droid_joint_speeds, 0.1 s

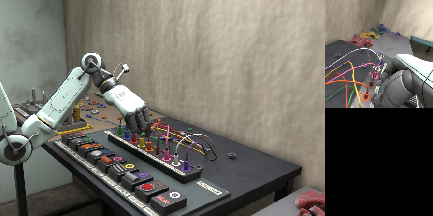R joints 40 9 130 -36 -107 66, 373 -388 109, 29 -20 -94, -50 -87 3, 10, tips 19 36 148, 21 77 150, 8 53 89, -13 48 80. Torso joints 624. Base. Camera -566 -829 476, 89 36 -27, 38 -93 2

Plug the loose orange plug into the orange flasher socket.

[0.00, 0.01, 0.02, 0.00, -0.03, -0.02, 0.92, 0.000, 0.000, 0.000, 0.001, -0.013, -0.001, 0.000, 0.000, 0.000, 0.000, 0.000, 0.000, 0.001, 0.000, 0.000, 0.00]
